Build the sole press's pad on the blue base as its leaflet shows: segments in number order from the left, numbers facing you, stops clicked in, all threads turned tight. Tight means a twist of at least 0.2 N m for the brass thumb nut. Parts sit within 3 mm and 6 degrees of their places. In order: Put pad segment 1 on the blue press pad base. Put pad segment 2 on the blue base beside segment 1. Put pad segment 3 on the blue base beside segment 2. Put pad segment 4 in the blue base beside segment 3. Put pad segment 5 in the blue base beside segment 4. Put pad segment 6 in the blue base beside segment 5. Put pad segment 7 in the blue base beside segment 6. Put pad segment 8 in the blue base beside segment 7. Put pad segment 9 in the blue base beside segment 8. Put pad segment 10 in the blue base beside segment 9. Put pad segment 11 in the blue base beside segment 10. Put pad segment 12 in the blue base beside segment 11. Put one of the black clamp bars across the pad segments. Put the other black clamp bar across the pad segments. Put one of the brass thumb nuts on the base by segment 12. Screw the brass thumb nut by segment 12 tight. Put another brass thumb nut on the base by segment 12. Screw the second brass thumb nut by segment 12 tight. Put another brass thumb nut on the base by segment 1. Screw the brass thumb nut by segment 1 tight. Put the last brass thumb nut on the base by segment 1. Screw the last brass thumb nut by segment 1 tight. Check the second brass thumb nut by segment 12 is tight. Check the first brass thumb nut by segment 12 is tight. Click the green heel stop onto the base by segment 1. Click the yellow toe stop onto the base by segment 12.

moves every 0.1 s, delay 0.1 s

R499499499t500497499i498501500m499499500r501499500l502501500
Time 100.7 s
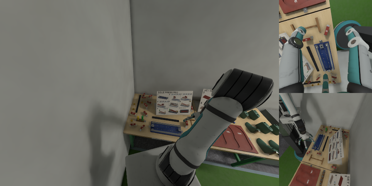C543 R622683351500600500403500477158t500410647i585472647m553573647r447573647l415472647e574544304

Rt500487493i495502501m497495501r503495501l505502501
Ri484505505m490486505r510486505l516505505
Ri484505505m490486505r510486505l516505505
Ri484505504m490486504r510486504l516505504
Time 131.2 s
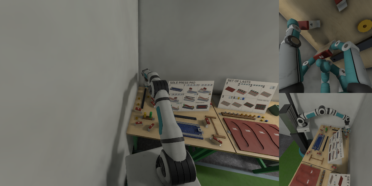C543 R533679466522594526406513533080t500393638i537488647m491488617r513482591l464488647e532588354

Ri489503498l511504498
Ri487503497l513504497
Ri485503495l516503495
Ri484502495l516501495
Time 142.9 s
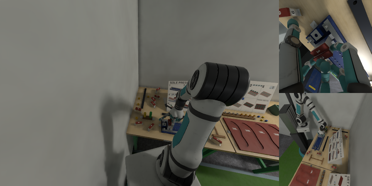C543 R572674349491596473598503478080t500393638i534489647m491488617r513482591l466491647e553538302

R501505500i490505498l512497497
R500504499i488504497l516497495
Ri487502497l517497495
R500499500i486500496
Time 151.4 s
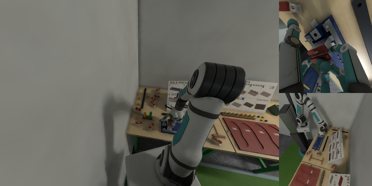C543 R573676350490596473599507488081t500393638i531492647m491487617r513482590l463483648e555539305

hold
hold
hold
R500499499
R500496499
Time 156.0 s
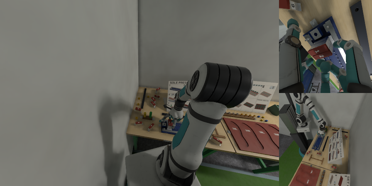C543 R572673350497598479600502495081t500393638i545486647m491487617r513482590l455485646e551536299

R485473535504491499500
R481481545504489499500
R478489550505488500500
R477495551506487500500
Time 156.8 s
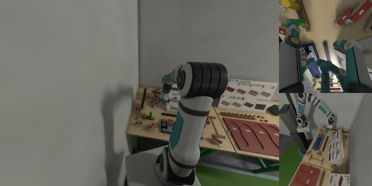C543 R556660388505600493596497529081t500393638i545486647m491487617r513482590l455485646e546539309

R477502551506487497500
R479505549506488497500
R483510541504491498500
R487515531503493499500
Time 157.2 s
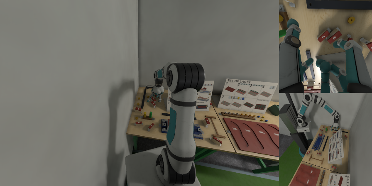C543 R546661411510599502588490547081t500393638i545486647m491487617r513482590l455485646e542547322

R493516518503495500500
R497513507
R500506501501499500500
hold
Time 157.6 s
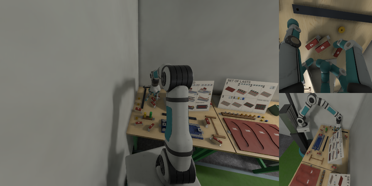C543 R542668420510599506584488553081t500393638i545486647m491487617r513482590l455485646e540552329

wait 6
R501499499
hold
hold
R501511498
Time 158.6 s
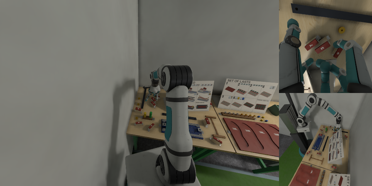C543 R542668420511599506584488553081t500393638i545486647m491487617r513482590l455485646e540553329

R502522497501501500500
R502523498
R501517498
R500509498
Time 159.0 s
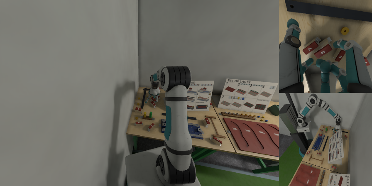C543 R543676420511599507584487552081t500393638i545486647m491487617r513482590l455485646e540555332

hold
hold
hold
Ri490503500l509503501
hold
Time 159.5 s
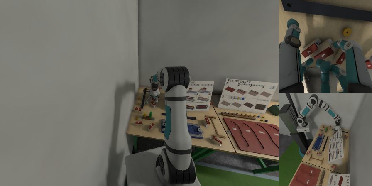C543 R542678420511599507584487552081t500393638i545486647m491487617r513482590l455485646e540556333

Ri490503500l509503501
Ri492502499l508503499
Ri493502499l506502499
Ri490503498l505502499
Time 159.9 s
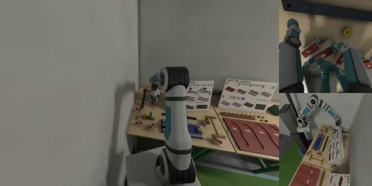C543 R542678420511599507584487552081t500393638i535489647m491487617r513482590l465489647e540556333

Ri488503498l508502499
Ri487502497l511502497
Ri487502496l514502496
Ri486501495l516501495
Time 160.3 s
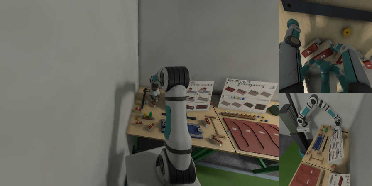C543 R542678420511599507584487552081t500393638i532490648m491487617r513482590l465490648e540556333

Ri487499495
Rl516500495
R501498499500499500500
R504492495499496500500
R509484488499491500500
R518478477498482500500
R525477468497474500500
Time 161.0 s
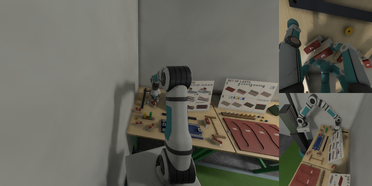C543 R544675417510599506580488558081t500393638i533489648m491487617r513482590l466488648e541553330

R529479463497469501500
R531481460497467501500
R532483459497466501500
R531484460497466501500
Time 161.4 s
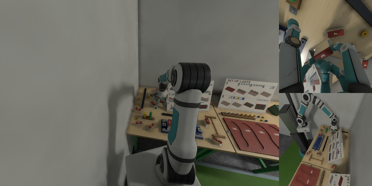C543 R556666402507600507547491588081t500393638i533489648m491487617r513482590l466488648e546543316

R531484460497466500500
R530485459497465500500
R529487459498465501500
R528488459498465501500
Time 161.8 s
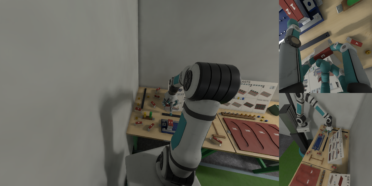C543 R569660384502600506496494600081t500393638i533489648m491487617r513482590l466488648e549537301

R525490460498464501500
R522493461499463501500
R517497462500463502500
R510502463500462502500
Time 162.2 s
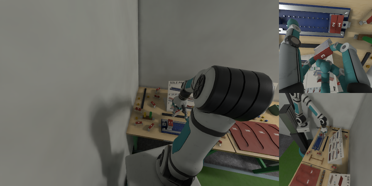C543 R580656367497600504445495583081t500393638i533489648m491487617r513482590l466488648e549533289

R498511469500464502500
R486519475501467503500
R481523481501471503500
R481523486501477502500
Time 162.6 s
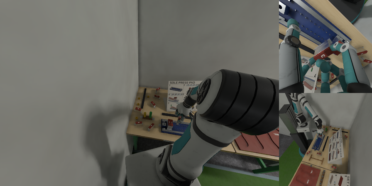C543 R579661353491600503410491542081t500393638i533489648m491487617r513482590l466488648e548532283

R486519491501485502500
R492514495501492501500
R497507498500496500500
R499502499
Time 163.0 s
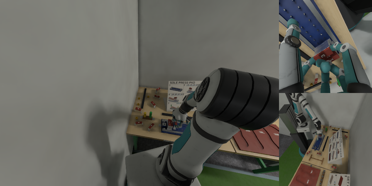C543 R573669349488599502402488518081t500393638i533489648m491487617r513482590l466488648e549533286

hold
hold
hold
hold
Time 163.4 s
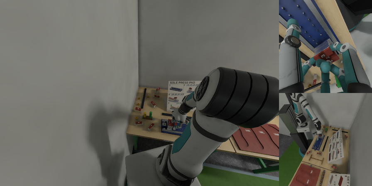C543 R573670349488599501402488517081t500393638i533489648m491487617r513482590l466488648e549533287

hold
hold
R500499500
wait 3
R499501499501500501500
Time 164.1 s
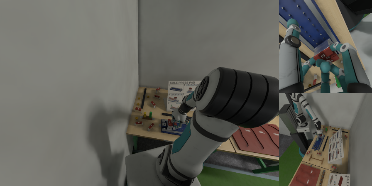C543 R573670349488599501402488517081t500393638i533489648m491487617r513482590l466488648e549533287

R497503499
R497504500500499501500
R498504500
R499503500
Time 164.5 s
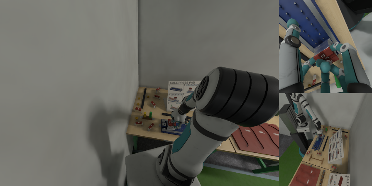C543 R572672349487599502402487517081t500393638i533489648m491487617r513482590l466488648e550533288

R500503499
R500504500
R500504500
R500504500
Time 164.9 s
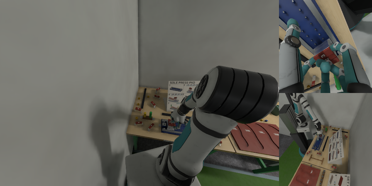C543 R571674349486599502402486516081t500393638i533489648m491487617r513482590l466488648e551534289

R500503499
hold
hold
Ri510497500l490497500
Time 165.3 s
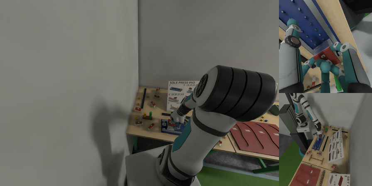C543 R571675349487599502402487516081t500393638i533489647m491487617r513482590l466488648e551534290

Ri509497500l491497500
Ri509497500
Ri510497500l490497500
Ri505499499l495499499
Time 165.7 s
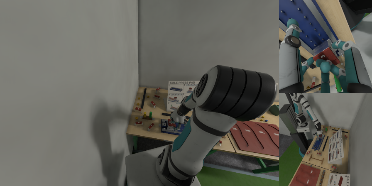C543 R571675349487599502402486516081t500393638i542486647m491487617r513482590l458486648e551534291

Ri502500499l498500499
hold
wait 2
R500492501
R500485502500501500500
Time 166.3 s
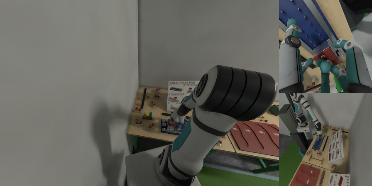C543 R571675349486599502402486516081t500393638i545485646m491487617r513482590l455485647e551534291

R498482504500502500500
R497483507500503500500
R496486511500504500500
R494489514499505500500
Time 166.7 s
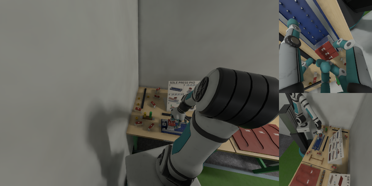C543 R571668351487599502403487519081t500393638i545485646m491487617r513482590l455485647e548533286

R492492517499506500500
R490495521499507500500
R485497532499510499500
R479498543498514498500
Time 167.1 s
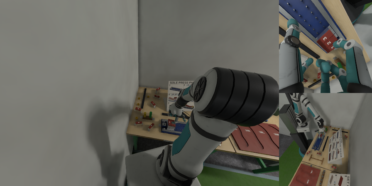C543 R567664359488599502405487528081t500393638i545485646m491487617r513482590l455485647e548533288

R474500551498517498500
R472502554498518497500
R472503555499517497500
R473504556500517497500
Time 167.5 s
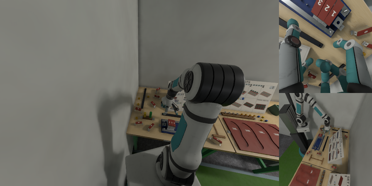C543 R556665380492600500414493551081t500393638i545485646m491487617r513482590l455485647e547537303

R478504558500516497500
R484503559501514498500
R492503560502511499500
R499503561502508500500
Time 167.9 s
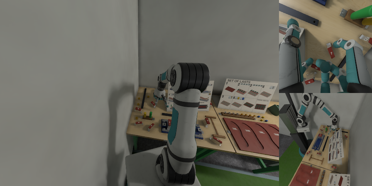C543 R546667406497600501428498569081t500393638i545485646m491487617r513482590l455485647e545546321

R507503562503506501500
R514502561504504502500
R518501558505502503500
R520501556505501503500
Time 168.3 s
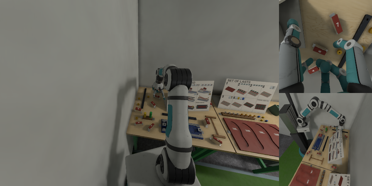C543 R548668433497600504435495576081t500393638i545485646m491487617r513482590l455485647e546562339

R519501550504501503500
R516501543503502502500
R511500531503502501500
R507500520502503501500
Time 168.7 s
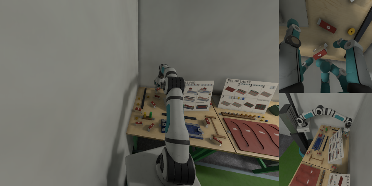C543 R555669456493599508437489577081t500393638i545485646m491487617r513482590l455485647e550582352

R504499509
hold
hold
R500499499501500500500
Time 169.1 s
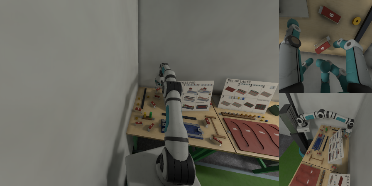C543 R557669461492599509440488579081t500393638i545485646m491487617r513482590l455485647e551590355

hold
hold
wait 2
R500498499
hold
